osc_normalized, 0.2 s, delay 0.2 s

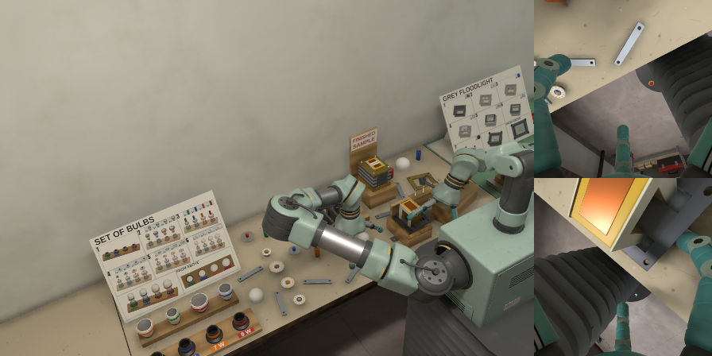R 387 -119 89, 1 50 -87, 0 -87 -50, 142, tips 0 -112 126, 62 36 147, -61 35 147. L 389 199 149, 0 0 -100, 0 -100 0, 142, tips 0 112 126, 61 -35 147, -62 -36 147. Base. Camera -520 795 1344, 72 -28 -63, -44 -89 -12

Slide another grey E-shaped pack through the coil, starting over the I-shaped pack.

[0.007, 0.007, 0.005, 0.000, 0.000, 0.000, -1.00, 0.000, 0.000, 0.000, -0.010, -0.003, -0.007, 0.000, 0.000, 0.000, 0.000, 0.000, 0.000, 0.000, 0.000, 0.000, -1.00, 0.000, 0.000, 0.000, 0.000, 0.000, 0.000, 0.000, 0.000, 0.000, 0.000, 0.000, 0.000]
